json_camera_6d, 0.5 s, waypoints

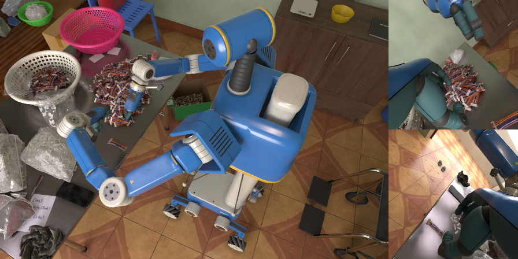R -275 -64 1203, -17 49 85, -45 73 -52, 26, tips 16 19 106, 16 75 107, 6 44 75. L -406 -34 1203, 2 33 94, -39 87 -30, 26, tips 16 -18 107, 16 -75 108, 6 -44 74. Base. Camera 1947, 4 -53 -85
{"right": {"position": [-0.275, -0.064, 1.203], "rotation": [0.876, 0.473, -0.097, -0.451, 0.729, -0.515], "gripper": 0.026, "thumb": [0.016, 0.019, 0.106], "index": [0.016, 0.075, 0.107], "middle": [0.006, 0.044, 0.075]}, "left": {"position": [-0.406, -0.034, 1.203], "rotation": [0.920, 0.363, -0.147, -0.391, 0.871, -0.297], "gripper": 0.026, "thumb": [0.016, -0.018, 0.107], "index": [0.016, -0.075, 0.108], "middle": [0.006, -0.044, 0.074]}, "base": [0.000, 0.000, 0.000]}

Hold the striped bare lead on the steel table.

{"right": {"position": [-0.295, -0.031, 1.200], "rotation": [0.875, 0.476, -0.093, -0.451, 0.728, -0.517], "gripper": 0.026, "thumb": [0.016, 0.019, 0.107], "index": [0.016, 0.075, 0.107], "middle": [0.006, 0.043, 0.075]}, "left": {"position": [-0.423, -0.015, 1.185], "rotation": [0.889, 0.406, -0.210, -0.456, 0.766, -0.453], "gripper": 0.026, "thumb": [0.016, -0.018, 0.106], "index": [0.016, -0.075, 0.107], "middle": [0.006, -0.044, 0.074]}, "base": [0.000, 0.000, 0.000]}
